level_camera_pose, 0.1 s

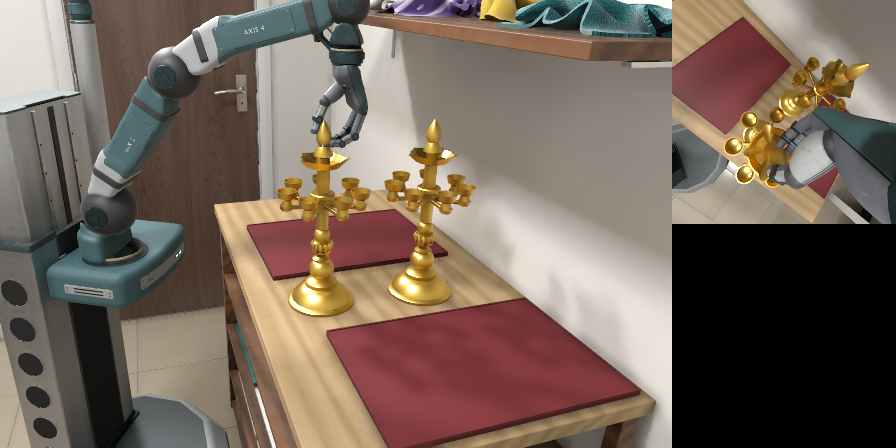R -14 252 1050, -57 80 -18, 76 60 24, 26, tips 15 26 124, 21 68 125, 4 67 125. Base. Camera 619, 1 39 92, 100 -3 0
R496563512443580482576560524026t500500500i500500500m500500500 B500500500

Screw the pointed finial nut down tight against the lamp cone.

R497563512441580512578560485011t502515496i499492498m500496499
